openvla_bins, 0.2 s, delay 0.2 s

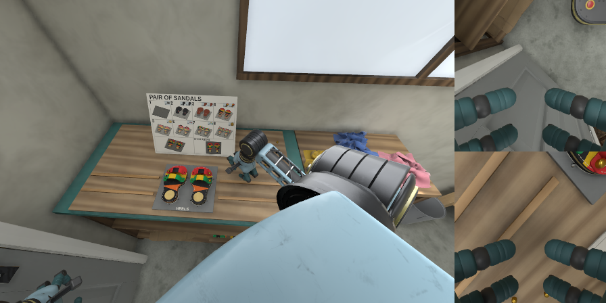R 55 83 695, -12 49 86, -63 -71 32, 22, tips 19 -19 109, 19 19 109, -19 19 109, -19 -18 109. L -429 405 450, -11 49 87, 63 71 -32, 22, tips 19 19 109, 19 -19 109, -19 -19 109, -19 19 109. Base. Head -40 53. Camera 1565, 0 -60 -80

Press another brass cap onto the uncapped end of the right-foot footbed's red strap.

155 114 138 130 137 121 50 128 128 128 128 128 128 128 128 128 128 128 128 128 128 128 128 128 128 49 128 128 128 128 128 128 128 128 128 128 128 128 128 128 128 128 128
